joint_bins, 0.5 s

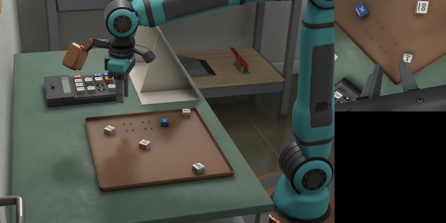R joints 3 -1 105 0 76 22, 640 -30 107, 0 0 -100, 41 91 0, 31. Base. Camera 821 1364 791, -19 -86 -46, -98 21 2

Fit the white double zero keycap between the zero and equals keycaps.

95 122 147 128 116 202 72 128 128 128
